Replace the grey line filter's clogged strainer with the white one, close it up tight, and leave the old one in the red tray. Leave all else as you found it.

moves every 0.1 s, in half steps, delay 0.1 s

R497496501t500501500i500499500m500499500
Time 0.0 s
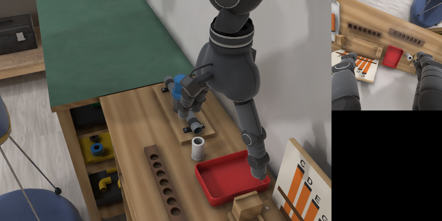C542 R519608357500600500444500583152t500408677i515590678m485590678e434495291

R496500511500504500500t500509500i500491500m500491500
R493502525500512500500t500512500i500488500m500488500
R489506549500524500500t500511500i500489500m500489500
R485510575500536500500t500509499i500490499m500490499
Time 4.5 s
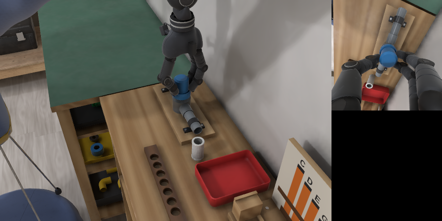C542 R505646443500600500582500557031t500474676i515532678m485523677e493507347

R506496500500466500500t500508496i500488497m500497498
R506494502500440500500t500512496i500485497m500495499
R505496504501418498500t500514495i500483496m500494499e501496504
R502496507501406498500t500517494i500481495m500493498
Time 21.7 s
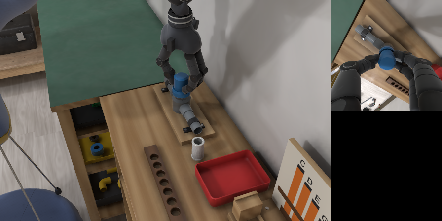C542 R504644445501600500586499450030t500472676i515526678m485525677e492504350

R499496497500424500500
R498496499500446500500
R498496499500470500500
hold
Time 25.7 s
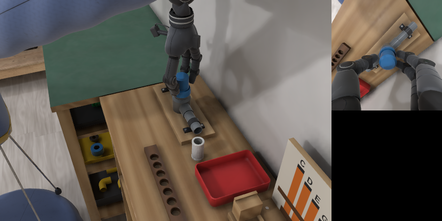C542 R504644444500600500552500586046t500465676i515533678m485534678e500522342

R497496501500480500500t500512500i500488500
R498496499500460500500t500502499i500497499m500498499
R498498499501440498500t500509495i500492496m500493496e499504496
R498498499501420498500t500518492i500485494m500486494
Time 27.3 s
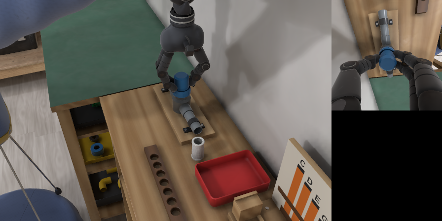C542 R505644445500600500403500476031t500473676i515526678m485526678e497515345

R497496497501404498500
R497496497499404497500e496490505
R497496497499402497500
R497496497501402498500
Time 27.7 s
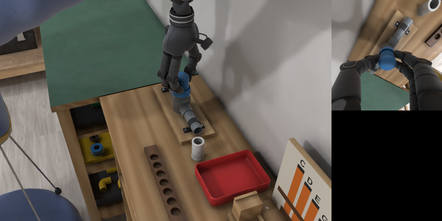C542 R504644445500600500444500417031t500472676i515526678m485526678e496513346

R497496497501404498500e496494499
R497496497501404498500
R499496497500404500500
R499496497500402500500e496494501
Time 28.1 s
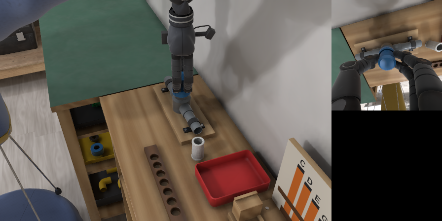C542 R504644445500600500513500401031t500472676i515525678m485525678e495510347

R499496497501404498500
R499496497501404498500e496494499
R499496497501402498500
R499496497500402500500
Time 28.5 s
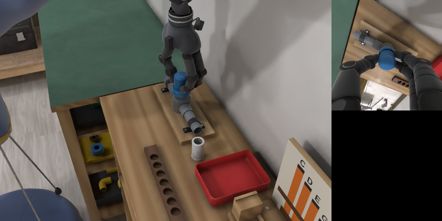C542 R504644445500600500576500435031t500472676i515525678m485525678e493507348

R498496499500408500500e496494501
R498496499500424500500
R498496499500446500500
R498496499500472500500
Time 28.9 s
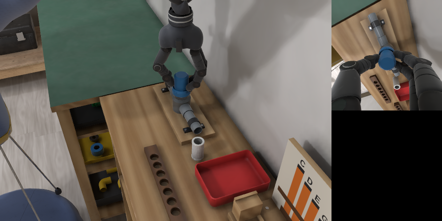C542 R504644445501600500600499492031t500472676i515526678m485525678e492505349

hold
hold
R498496499500508500500t500517494i500488496m500487496
R498496499500514500500t500506498i500496499m500496499
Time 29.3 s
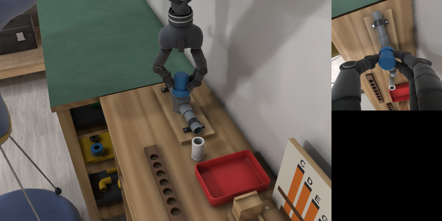C542 R504644445501600500600499500031t500472676i515526678m485525678e491504350

R498496499500522500500t500499500i500501500m500501500
R498496499500534500500t500498500i500502500m500502500e511522487
R497496501500560500500t500497500i500503500m500504500e519536481
R497498501500584500500t500496500i500504500m500505500
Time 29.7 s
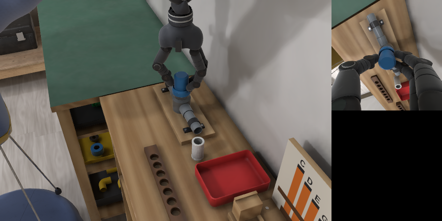C542 R504643445501600500598499478035t500469676i515528678m485526678e492505349

R497498501500594500500t500495500i500506500m500507500
R497496503500594500500m500505500e510520491
R497496501500594500500t500499500i500503500
R500498500500596500500
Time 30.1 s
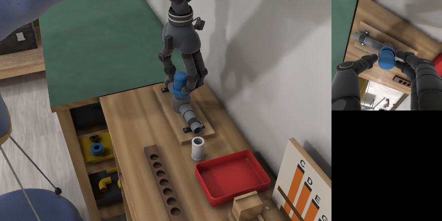C542 R504643445500600500560500420046t500465676i515533678m485533678e494510347

R499498502500594500500e509516492
R497498501500594500500
R498498499500594500500e507518492
R497496501500596500500
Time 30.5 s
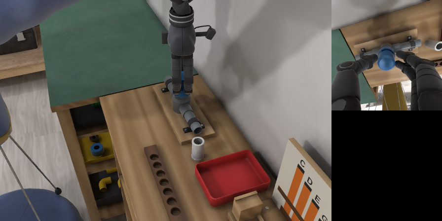C542 R504644445500600500493500400046t500465676i515534678m485533678e496512346

R497496501500596500500e508520494
R498496499500594500500
R498498499500596500500
R497498501500594500500e508516496
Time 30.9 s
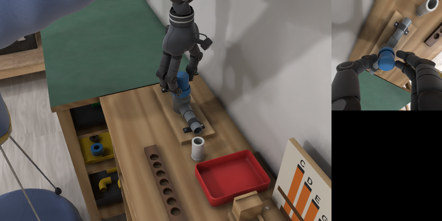C542 R505643445500600500428500430046t500465676i515534678m485533678e497515344

R497498501498594499500
R498498499500596500500e506518494
R498496499500596500500
R499496497500594500500e507520492
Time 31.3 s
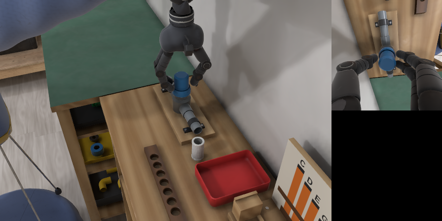C542 R505644445500600500400500495046t500465676i515534678m485533678e498517344

R498496499500594500500
R496498499500594500500
R496498501500596500500e506516494
R496498501500594500500
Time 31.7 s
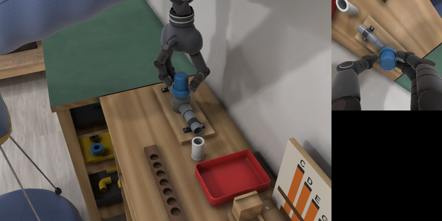C542 R505643444501600500422500562046t500465676i515534678m485533678e499519342

R498498499500594500500
R496496501500594500500e506516494
R496496501500596500500
R497498501500594500500
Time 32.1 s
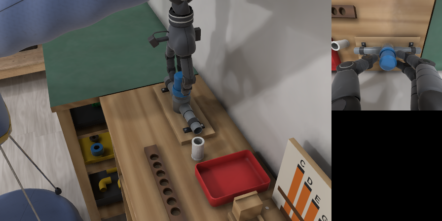C542 R504643444501600500482500598046t500465676i515534678m485533678e500521342

R497498501500596500500e504516493
R496496501500584500500
R496498499500560500500e497498497
R497496501500532500500t500507500i500492500m500492500
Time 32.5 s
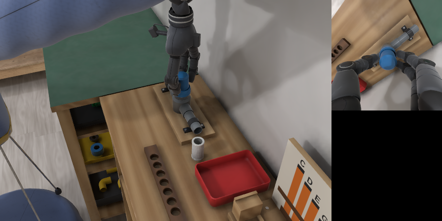C542 R504643444501600500546500589046t500465676i515534678m485533678e500523341

R497496501500504500500t500511500i500488500m500488500
R497496501500480500500t500511500i500488500m500488500
R498498499500460500500t500503499i500497499m500497499
R496498499500440500500t500510496i500491496m500493496
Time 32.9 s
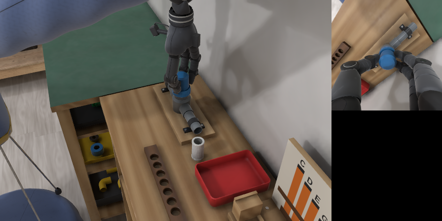C542 R504643444500600500544500590032t500472677i515527679m485526679e499521342

R496498499500420500500t500518492i500485494m500486494e499500497
R497498501500408500500t500520492i500482494m500483494
R497496501500404500500t500521492i500480493m500482494
R496496501500402500500e499496502
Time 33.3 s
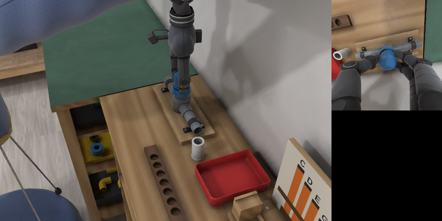C542 R505643444500600500485500599030t500474676i515527678m485526678e499520342

R496496501498402499500
R496496499498402499500e499494502
R496496499501402498500
R496496499500402500500
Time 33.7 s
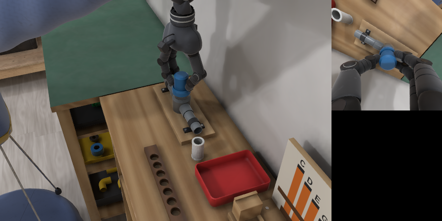C542 R505643445500600500422500563030t500474676i515527678m485526678e498518343

R494496498498404499500e498492506
R494496498499402497500
R494496498501402498500e496494501
R494496498500402500500
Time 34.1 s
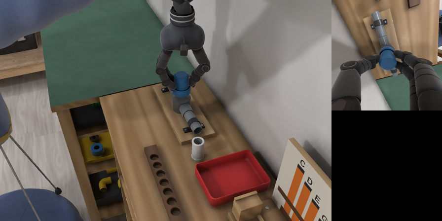C542 R505643445500600500400500495030t500473676i515527678m485526677e497515344

R497496497498402499500e499494504
R497496497499404497500
R497496497501404498500
R497496497501404498500e496494499
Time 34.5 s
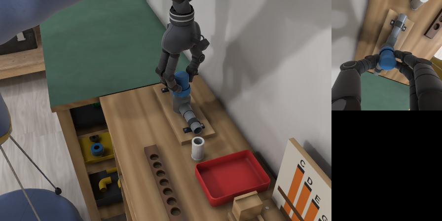C542 R504643445500600500430500429030t500473676i515526678m485525677e496512346

R497496497500404500500
R497496497500404500500
R497494497501402498500i500483494m500484495e494494498
R499494497501402498500
